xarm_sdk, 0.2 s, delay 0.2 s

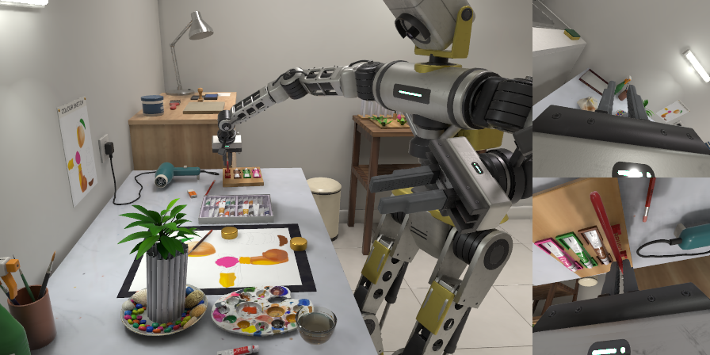R 309 -756 70, -14 -43 -89, 95 -31 0, 8. L 497 396 386, 96 -28 -10, -20 -86 47, 22. Base. Camera 812 762 572, -38 -86 -34, -91 40 0
right.set_servo_cartesian([308.6, -755.9, 69.7, 179.8, 27.2, 71.6])
right.set_gripper_position(63)
left.set_servo_cartesian([497.0, 395.7, 386.2, 101.5, -61.1, 63.8])
left.set_gripper_position(169)
base.move(0.0, 0.0, 0.0)

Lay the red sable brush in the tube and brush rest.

right.set_servo_cartesian([309.1, -755.7, 42.6, 179.8, 27.2, 71.7])
right.set_gripper_position(2)
left.set_servo_cartesian([496.9, 396.0, 386.2, 101.4, -61.2, 63.8])
